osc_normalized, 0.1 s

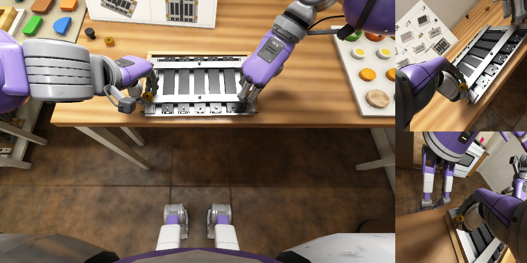R 382 -140 50, 0 -1 -100, -68 73 0, 18, tips 15 30 124, 23 62 125, 6 65 125, -10 41 58. L 379 125 49, 0 1 -100, -93 37 0, 19, tips 15 -29 124, 23 -63 125, 6 -63 125, -10 -41 58. Base. Head 0 69. Camera 132 0 433, 36 0 -93, 0 -100 0

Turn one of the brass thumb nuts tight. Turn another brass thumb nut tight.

[0.000, 0.000, 0.000, -0.003, -0.009, -0.246, 0.92, 0.000, 0.000, 0.000, 0.000, 0.000, 0.000, 0.000, 0.000, 0.000, 0.000, 0.005, -0.010, -0.007, -0.001, -0.001, -0.002, 0.002, -0.237, 0.92, 0.000, 0.000, 0.000, 0.000, 0.000, 0.000, 0.000, 0.000, 0.000, 0.000, 0.000, 0.000, 0.000, 0.000, 0.000, 0.000, 0.000]
